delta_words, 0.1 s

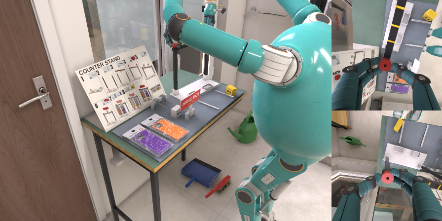R 222 405 1358, 0 100 -1, -50 -1 -87, 21, tips 0 -20 145, 12 15 145, -12 21 147. L 33 406 1184, 0 100 1, 80 1 -59, 21, tips 0 19 145, 12 -22 147, -12 -16 146. Base. Camera 713, -2 55 83, 100 3 0

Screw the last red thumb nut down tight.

R right 0 tipaway 0 open 5t500498500i500503500m500502500 L right 0 tipaway 0 open 5t500502500i500498499m500497500 B500500500
